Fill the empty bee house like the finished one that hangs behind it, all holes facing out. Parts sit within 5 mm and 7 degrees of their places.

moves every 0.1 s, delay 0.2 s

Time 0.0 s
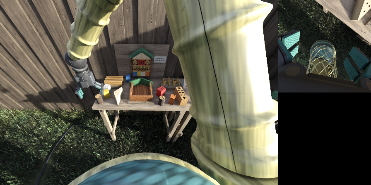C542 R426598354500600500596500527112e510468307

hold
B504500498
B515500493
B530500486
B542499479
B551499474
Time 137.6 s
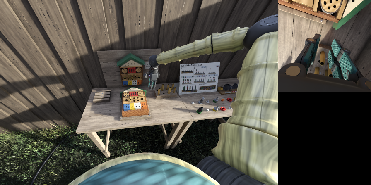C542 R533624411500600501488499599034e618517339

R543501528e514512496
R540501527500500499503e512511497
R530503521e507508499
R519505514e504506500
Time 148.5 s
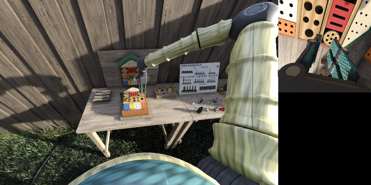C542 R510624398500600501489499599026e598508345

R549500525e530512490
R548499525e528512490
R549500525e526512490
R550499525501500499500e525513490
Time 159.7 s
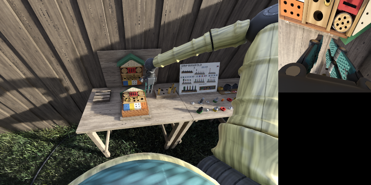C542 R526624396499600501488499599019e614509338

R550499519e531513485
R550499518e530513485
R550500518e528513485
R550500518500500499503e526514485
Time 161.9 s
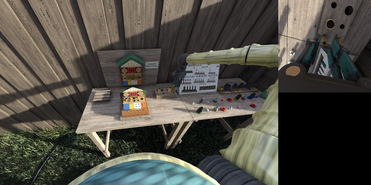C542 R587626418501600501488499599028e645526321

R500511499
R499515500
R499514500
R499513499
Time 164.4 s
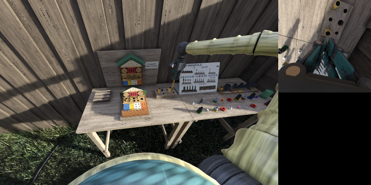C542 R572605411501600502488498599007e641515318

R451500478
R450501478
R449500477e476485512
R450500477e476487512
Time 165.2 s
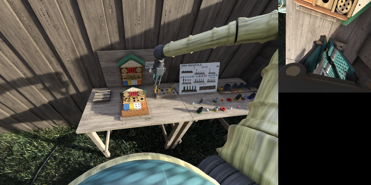C542 R531605394501600502488498599007e622503327

R450500478e465487512
R452503479e464488512
R455506481e464490512
R467510486e473496511
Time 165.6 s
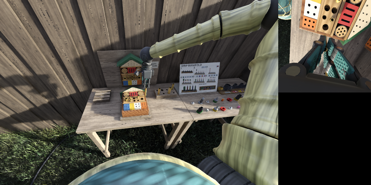C542 R510605384501600502488498599007e607496332

R481514492
R493510497
R499503499
hold
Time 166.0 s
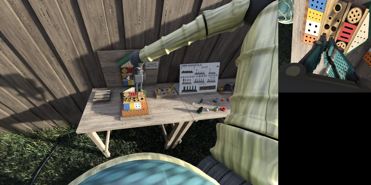C542 R498610379501600502488498599007e594494337

hold
R499500500
R499503500
R500505500
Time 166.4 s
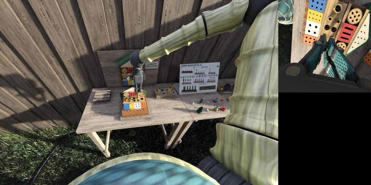C542 R498610379500600502488498599007e595494337

R500505500
R500505500
R500506500
R500506499
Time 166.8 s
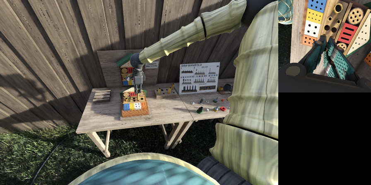C542 R498612379500600502488498599007e594495338

R500504499
hold
hold
R499501500
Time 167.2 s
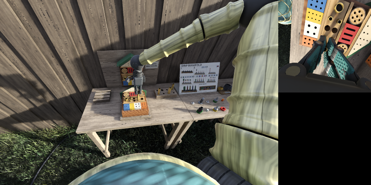C542 R498614379500600502488498599007e593495338

R499508500
R500517500
R500526500e495511511
R500531500e493513513
R500531500e492512512
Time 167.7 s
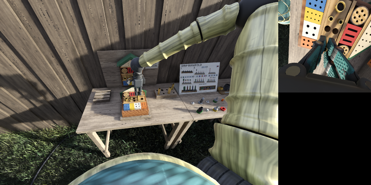C542 R498619379500600502488498599007e592496340

R500527499e492510511
R499519499
R500512500
R500505500
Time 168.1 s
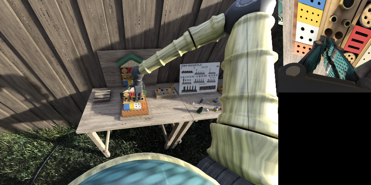C542 R498632379500600501488499599007e589502345

hold
hold
hold
R499500500500500500510
R499500500500500500507
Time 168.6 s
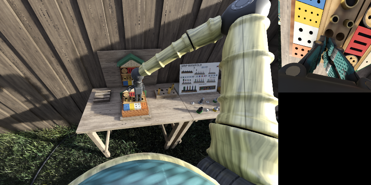C542 R498634379500600502488498599007e587503347

hold
hold
hold
hold
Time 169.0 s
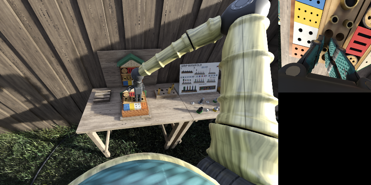C542 R498634379500600502488498599014e587503347

hold
R500489500
R502479501500500500503
R513476509e521496489
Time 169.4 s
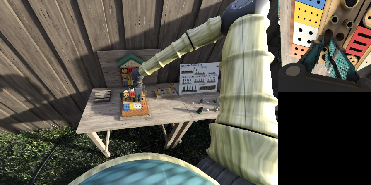C542 R498634379500600502488498599014e588502346

R527480518500500500506e531503489
R538488527e536508489
R543496530500500500504e535511491
R544500531e533514493
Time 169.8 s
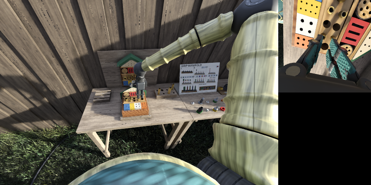C542 R506624385500600502488498599021e600502341

R544500531500500499503e530514493
R546500532e528514492
R545500532500500500504e526513492
R544500531e523513493
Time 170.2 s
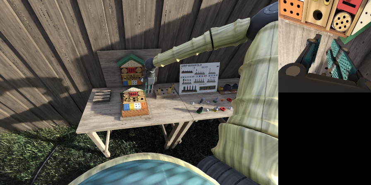C542 R523624397500600501488499599028e610507338

R541501529e519513495
R532504523e513511498
R521506515e507508500
R509505507e502504501
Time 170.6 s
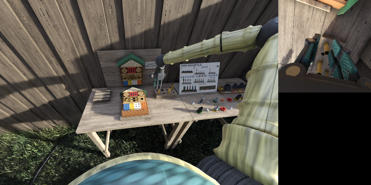C542 R544624411499600501488499599032e622514335

R502501502501500499500e500501500
R499499499
hold
hold
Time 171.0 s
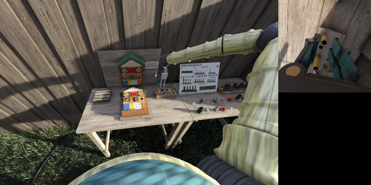C542 R548626414500600501488499599032e623516335

hold
R500506500
R499511499
R499515499
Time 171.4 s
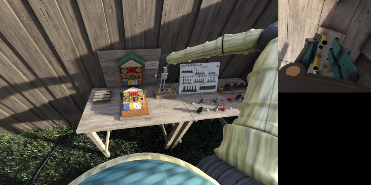C542 R548626414500600502488498599032e623515335

R499515500
R500514500
R500511500
R499506499
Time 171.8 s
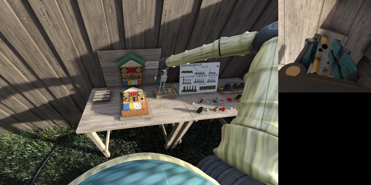C542 R548633414500600501488499599032e622517337

R499502499
hold
hold
R499500500500500500468
hold
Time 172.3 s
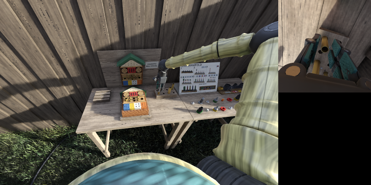C542 R548635414500600502488498599032e621518338

hold
hold
hold
hold
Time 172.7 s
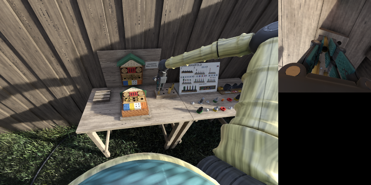C542 R548635414500600502488499599014e621518338

R500490500
R500479500e505495494
R499465499e506490490
R499456499e506486487
R498450499e505484485
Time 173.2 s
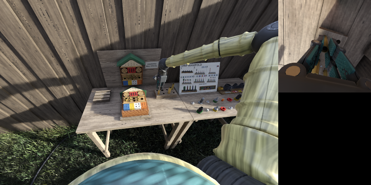C542 R548630414500600502488498599014e623516335

R495451498e502483487
R483459492e495482491
R469469485e486481497
R459483480e479482502
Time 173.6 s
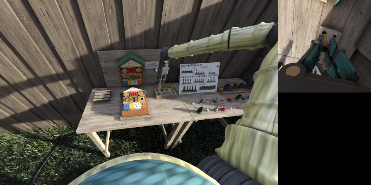C542 R547609413500600502488498599014e623509330

R454493478e476484506
R453499477e474487508
R453501477e473487508
R454501477e472488508
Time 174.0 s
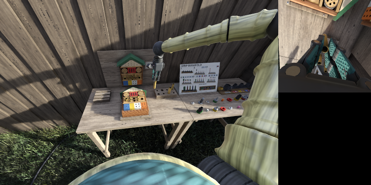C542 R532603406501600502488498599014e616503331

R453500477e470488508
R453499477e469489508
R454500477e468489507
R456505478e467492508
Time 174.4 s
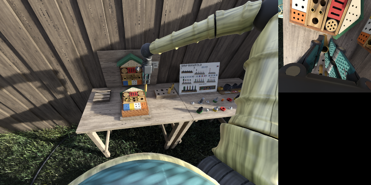C542 R509603395501600502488498599014e599495336

R461511480e468495509
R473515487e477500509
R487517494e488503508
R497511498e497504505
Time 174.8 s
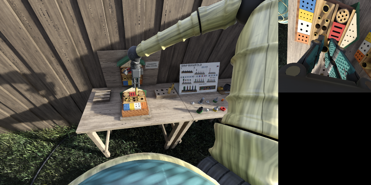C542 R491606386501600502488498599014e586493340

hold
hold
R499499500501500500500
R499500500
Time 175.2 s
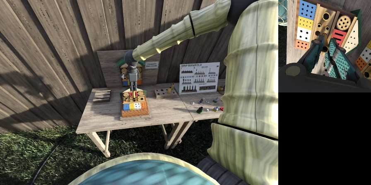C542 R489610385500600501488499599014e585494341

hold
hold
hold
R500500500
R501500500
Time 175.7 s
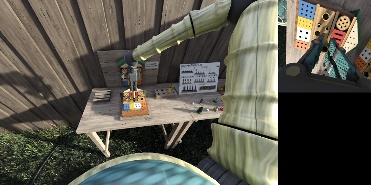C542 R489610385500600502488498599014e584494341

hold
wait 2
R499500499
R500502499
R500504499
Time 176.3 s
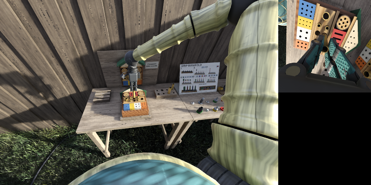C542 R489610385500600502488498599014e585494341

R500506500499500501500
R500506500
R500505500500500500500
R499505500
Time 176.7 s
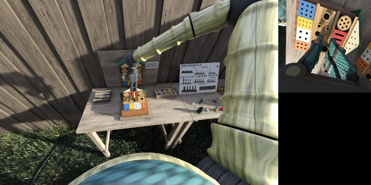C542 R489612385499600501488498599014e585495341

R499504499
hold
hold
hold
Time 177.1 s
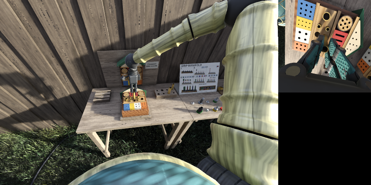C542 R489614385500600502488498599014e584495342

R499501500
R499508500
R500517500
R500526500e495511510
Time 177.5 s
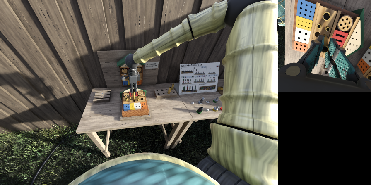C542 R489615385499600502488498599014e584495342

R500531500e494514512
R500531500
R500527500
R500519499
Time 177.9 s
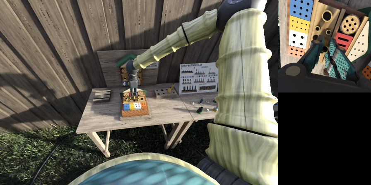C542 R489626385500600502488498599014e581499346

R500512499
hold
R500501500
hold
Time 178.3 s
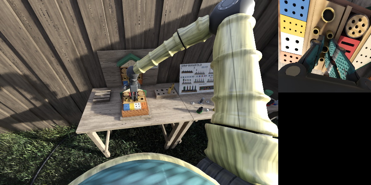C542 R489634385499600502488498599014e578503349

hold
R500500500500500500510
R500500500500500500505
hold
hold
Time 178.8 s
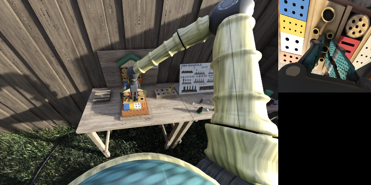C542 R489634385499600502488498599018e578503349

hold
hold
R499490499
R502480501e510494493
R514476507e522495491
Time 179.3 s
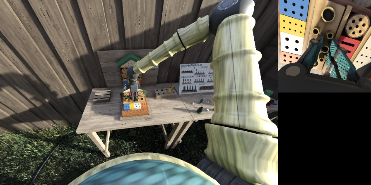C542 R489634385499600502488498599019e578502349

R528479513500500500503e531498489
R540488519e536503490
R546496522500500500504e538508491
R548500523e538511491
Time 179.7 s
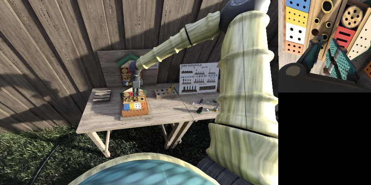C542 R498624389499600502488498599023e591501344

R549500523e536511490
R548499523500500499500e533511490
R548499523500500499503e531512491
R547500523e530512490
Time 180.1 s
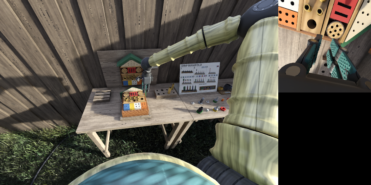C542 R519624399499600502488498599024e607506340

R547500524e528512490
R548500523e526513490
R548499523500500499503e524512490
R548500523e523513491
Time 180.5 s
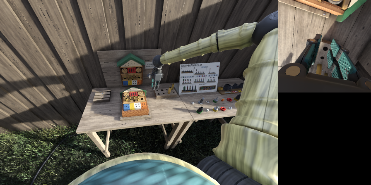C542 R540624409499600501488499599027e620512335

R547499524e520512492
R548500524e518512493
R548500523501500499503e517513493
R547500523e515513494
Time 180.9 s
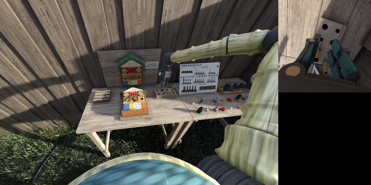C542 R559624418500600501488499599030e627517332

R544500522e512512496
R534503517
R522506511
R509504505
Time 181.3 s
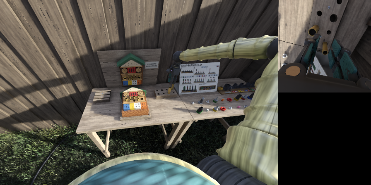C542 R582625429500600501488499599033e635524330

hold
R499499499
hold
R499501499
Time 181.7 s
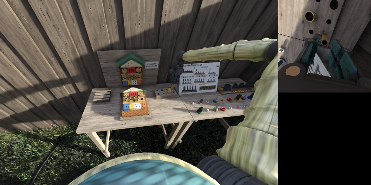C542 R586626431500600501488499599033e635524330

R499508499
R499515499
R499517500
R499516500
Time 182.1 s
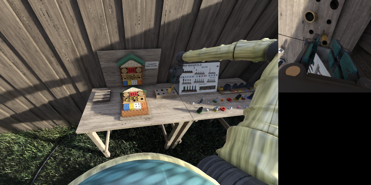C542 R586628431501600501488499599033e635525330

R499510499
R499503499
hold
R499499500500500500467
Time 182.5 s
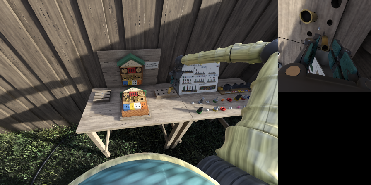C542 R586635431501600501488499599033e634527332

hold
hold
hold
hold
